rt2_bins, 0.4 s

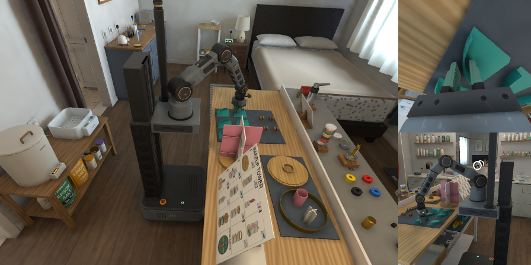R 460 262 27, 0 0 -100, 72 -70 0, 22. Base. Camera 179 -1075 900, 0 77 -64, 100 3 3

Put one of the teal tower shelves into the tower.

0 128 128 128 128 128 128 255 128 128 128
